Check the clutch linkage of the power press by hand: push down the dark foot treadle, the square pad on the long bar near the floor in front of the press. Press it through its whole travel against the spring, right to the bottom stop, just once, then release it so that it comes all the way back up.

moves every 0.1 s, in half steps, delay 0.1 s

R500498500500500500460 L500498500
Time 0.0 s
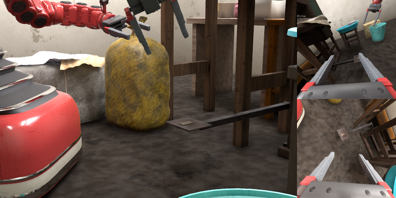C513 R508524472535581546592460500080e436479435 L490523576568520430427527437080e398506604

R504508514503504501460
R512524534506512504460
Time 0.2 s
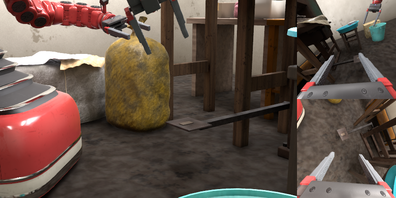C513 R508524472535581546592460500079e436479435 L490523576568520430427527437080e398506604

R519542560509520505500
R523554573510526507460
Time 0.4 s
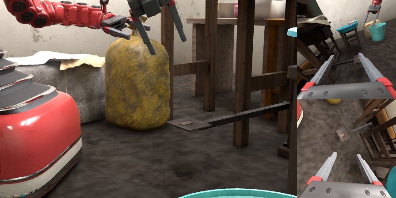C513 R510528476536581547592462494050e437482438 L490523576568520430427527437080e398506604

R526560583511530508460
R531564589512534507464
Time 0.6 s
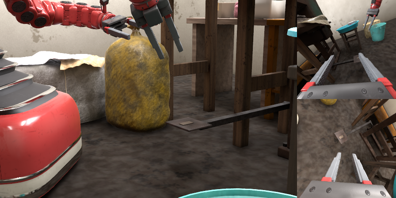C513 R512533483538580546592464486021e438485442 L490523576568520430427527437080e398506604

R531568594513536509500
R533570597515536508500
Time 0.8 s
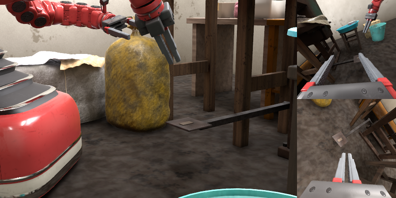C513 R515539491540579546591468475000e439489448 L490523576568520430427527437080e398506604

R533568597513536509500e520542575
R533570597512534507500e521540578
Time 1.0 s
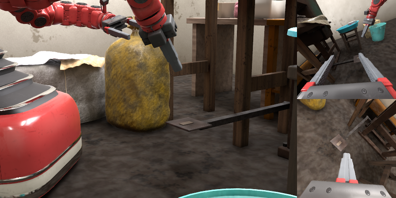C513 R518545499542579545589472465000e441493455 L490523576568520430427527437080e398506604

R533568593512534507500
R530566588512534507500
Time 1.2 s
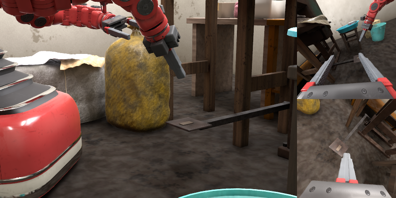C513 R520551507544578544586476456000e443496461 L490523576568520430427527437080e398506604

R528558582511532506500
R523554573510528507500
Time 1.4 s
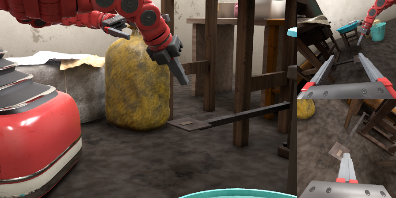C513 R523557514546578543582481447000e445499468 L490523576568520430427527437080e398506604

R518536558506522504500
R510520531
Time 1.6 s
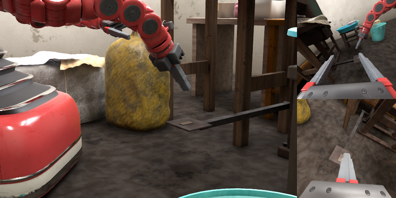C513 R525561520547578542579484441000e446502474 L490523576568520430427527437080e398506604

R504504514
hold
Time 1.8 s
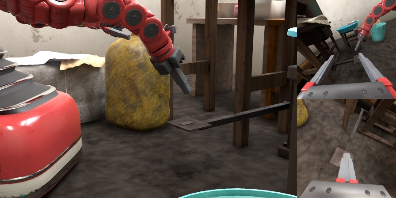C513 R525562522548578540577484439000e446502476 L490523576568520430427527437080e398506604

hold
hold
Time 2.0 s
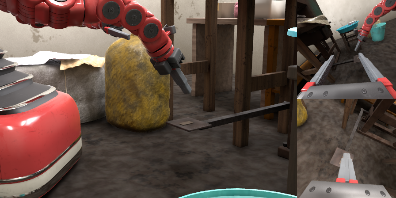C513 R525562522548578540577484439000e446502476 L490523576568520430427527437080e398506604

hold
hold
R500494500
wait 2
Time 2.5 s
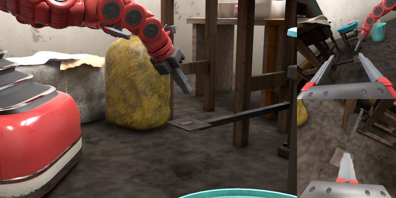C513 R525562522548578540577484439000e446502476 L490523576568520430427527437080e398506604

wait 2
R500502500 L497504499
R500516500e501518497 L497518499e500520500
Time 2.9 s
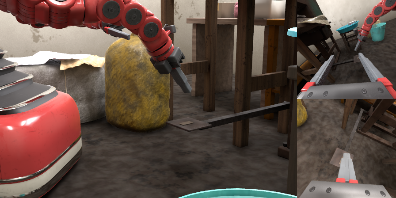C513 R525562522548578540577484439000e446502476 L490523576568520430427527437080e398506604

R500536500e501536497 L497536499e500538500
R500552500e499554498 L500552500e500554500
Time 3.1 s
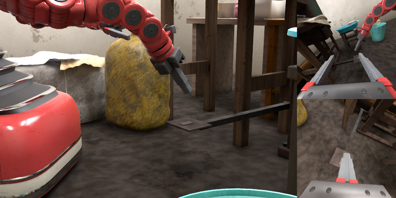C513 R526562522549578540577484439000e446502476 L490524576568520430427527437080e398507604

R500556500e500558500 L500556500e502558499
R500552500e499554498 L500552500e500556500
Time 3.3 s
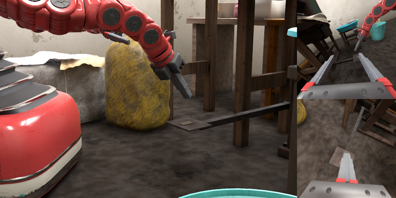C513 R525568522548578540577484439000e446509476 L490530576568520430427527437080e398514604

R499538498e500542496 L500536500e500542500
Re500524496 Le499520503
